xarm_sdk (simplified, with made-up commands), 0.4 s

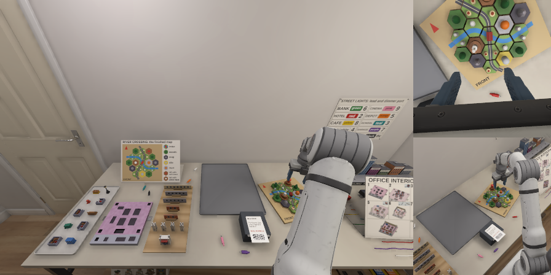R 556 -341 192, 0 0 -100, -30 -95 0, 67. Base. Camera 14 150 770, 87 0 -50, 0 -100 0
arm.set_servo_cartesian([556.3, -341.0, 192.4, 179.9, -0.2, -17.5])
arm.set_gripper_position(520)
base.move(0.0, 0.0, 0.0)

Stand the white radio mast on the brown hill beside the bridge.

arm.set_servo_cartesian([528.8, -357.9, 247.0, 180.0, -0.4, -17.9])
arm.set_gripper_position(850)
base.move(0.1, 0.0, 0.0)
